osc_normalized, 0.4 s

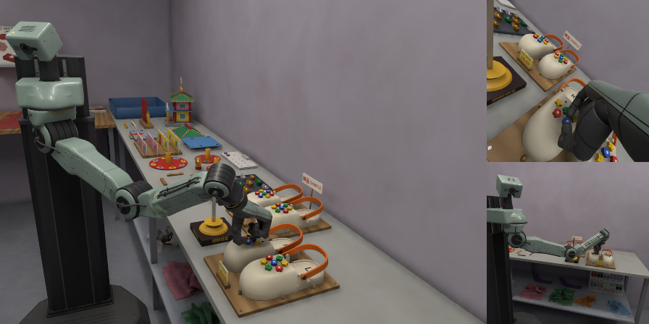R 598 517 86, 0 0 -100, -26 97 0, 5, tips 22 38 129, 24 70 131, 8 53 78, -13 51 69. Base. Camera 1472 121 667, -87 37 -33, 37 93 4

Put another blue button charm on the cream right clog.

[0.000, 0.000, 0.000, 0.000, 0.000, 0.000, 0.89, -0.003, -0.036, 0.012, -0.002, 0.025, 0.011, 0.000, 0.000, 0.000, 0.000, 0.000, 0.000, 0.000, 0.000, 0.000]
